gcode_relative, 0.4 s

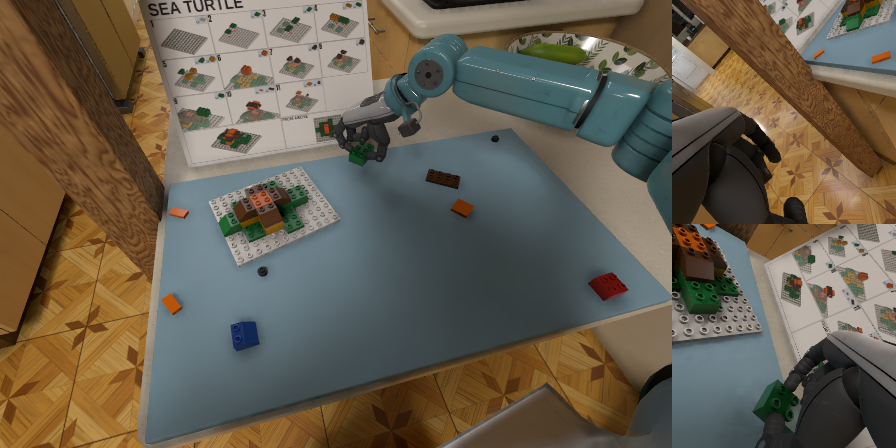R 630 -274 56, 0 0 -100, 81 58 0, 15, tips 18 25 107, 18 67 108, 7 44 64. L 431 381 135, 0 0 -100, -91 42 0, 26, tips 16 -18 106, 16 -76 108, 6 -44 74. Base. Head -24 52. Camera 198 -31 471, 56 -25 -79, -41 -91 0

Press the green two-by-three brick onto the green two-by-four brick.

T1 G91 G1 X-6.3 Y27.9 Z13.7 A0.0 B0.0 C-5.6 S0.4
T1 M100 (middle) 0.0 1.0 -1.5
T2 G91 G1 X0.0 Y0.0 Z0.0 A0.0 B0.0 C0.0 S26.6
